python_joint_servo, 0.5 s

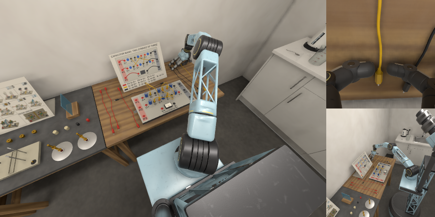R joints 38 68 16 51 -6 55 -120, 888 -451 5, 20 7 -98, -1 100 7, 18, tips 0 -21 157, 30 123 158, 0 20 160, -30 125 157. Torso joints 510. Base. Camera 4 173 789, 51 -24 -83, -43 -90 0
arm.servo_j([0.656, 1.179, 0.272, 0.882, -0.105, 0.964, -2.087])
arm.gripper.move(0.018)
arm.move_thumb(0.000, -0.021, 0.157)
arm.move_index(0.030, 0.123, 0.158)
arm.move_middle(0.000, 0.020, 0.160)
arm.move_ring(-0.030, 0.125, 0.157)
torso.move(0.510)
base.move(0.000, 0.000, 0.000)

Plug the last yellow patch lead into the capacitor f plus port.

arm.servo_j([0.655, 1.186, 0.272, 0.881, -0.105, 0.960, -2.088])
arm.gripper.move(0.006)
arm.move_thumb(0.000, -0.019, 0.155)
arm.move_index(0.030, 0.115, 0.165)
arm.move_middle(0.000, 0.011, 0.156)
arm.move_ring(-0.030, 0.118, 0.163)
